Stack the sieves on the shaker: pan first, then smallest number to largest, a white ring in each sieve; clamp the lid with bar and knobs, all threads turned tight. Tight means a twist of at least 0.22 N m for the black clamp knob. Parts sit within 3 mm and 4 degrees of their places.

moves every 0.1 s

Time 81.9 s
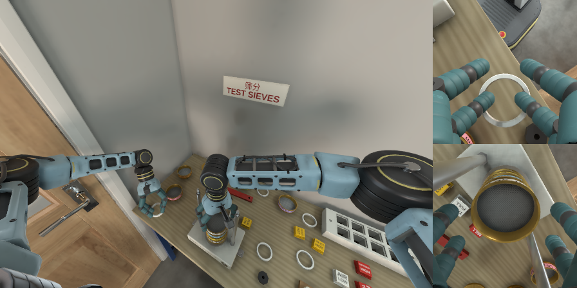C538 R500621308500600500409501459085t518449631i519551631m481551631r481449631e571548284 L439640325522585452409500459027t519522631i519478631m481482630r481518630e394559293

Re498495500 L512453495512513505500m500481503r500519503e491482487
L508473497m500480503r500520503
Lr500521503
Lm500479503
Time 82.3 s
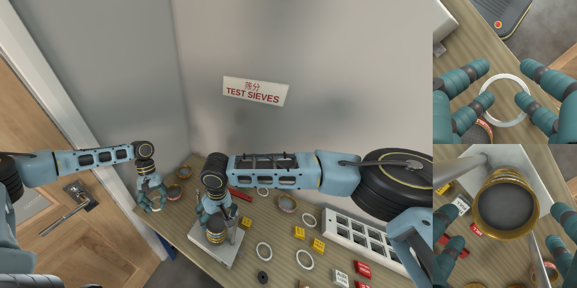C538 R500620309501600500409501459085t518449631i519551631m481551631r481449631e570547284 L441631324515589458405500468027t519522631i519478631m481482630r481518630e391555290

Lm500478503r500522503
R501499498 Lm500477503r500523503
Lr500524503
R501491498t500512500i500489500m500489500r500511500 L504492497500502500500m500476503
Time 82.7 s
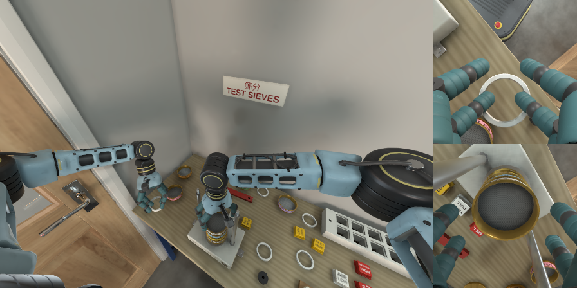C538 R500620309501600500409501459085t518449631i519550631m481551631r481449631e570547284 L441631324515589457405500468027t519522631i519478631m481482630r481518630e391555290

R501478499 L509480496499505500500m500475503r500525503
R501462499t500512500i500489500m500489500r500511500 L516465494498509500500m500474503r500526503
R501450499t500512500i500489500m500489500r500511500 L521454493497513500500m500473503
R502441498t500512500i500489500m500489500r500511500e501474494 L525446491496517499500m500473502r500527502
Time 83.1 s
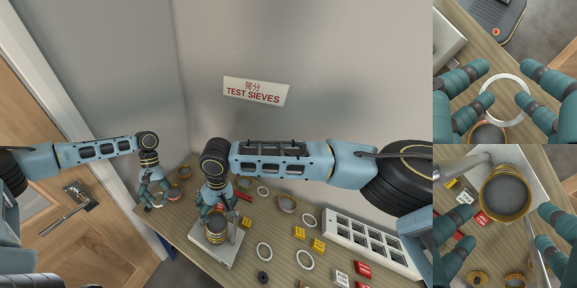C538 R500606309500600500409500459055t518466631i519537632m481537631r481463632e572542283 L447618323509588454402500479027t519522631i519478631m481482631r481518631e392552291

R504436498t500512500i500488500m500488500r500512500e502472492 L526442491495520499500m500472502r500528502e518480517
R514440495499502499500t500512500i500488500m500488500r500512500e509474490 L529441490495521500500m500471502r500529502e523477520
R530450491497506499500t500512500i500487500m500487500r500513500e521480488 L532442489495522500500e528476522
R546466486494511498500t500513500i500487500m500487500r500513500e534487485 L538447487494522500500m500470502r500530502e534477523
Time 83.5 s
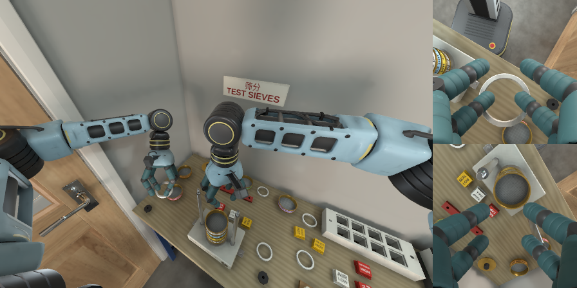C538 R507586307501600499407500463026t518481631i519523632m481523632r481477632e576533279 L457598319497586448400500505027t519522631i519478631m481482631r481518631e399545297

R558483484491516497500t500506500i500488500m500487500r500513500e543496482 L545453484494523501500m500469502r500531502
R563498482490519497500t500505499i500493499m500494499r500507499e545503481 L552462482494522501500m500469501r500532501
R564508482489520497500i500498499r500502499e546509479 L558471480494522501500m500468501
R561516483488520498500t500506498i500494497m500494497r500506497e544513478 L562482479495521501500m500467501r500533501
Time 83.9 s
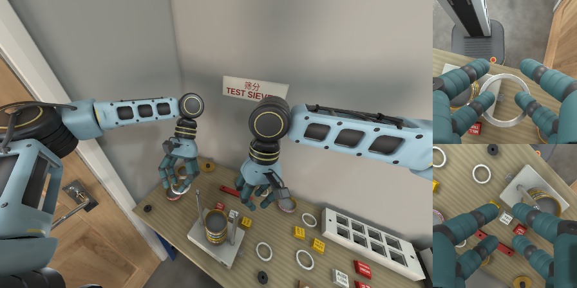C538 R528585301502599487401500485011t518487631i519515631m481515631r481485631e591533272 L474585313481582446405499533027t519522631i519478631m481482630r481518631e415537306

R557523484488521498500t500499500i500499500m500499500r500501500e540518478 L563493477495520501500m500466501r500534501
R552530485488521499500t500502499i500494498m500494498r500506498e536520478 L560507478496516501500
R547537486488521499500t500505498i500490496m500490496r500510496e532522478 L552525480497511501500m500465501r500535501
R542541488488520500500t500509496i500486494m500486494r500514494e527524480 L538542486499507500500m500464501r500536501
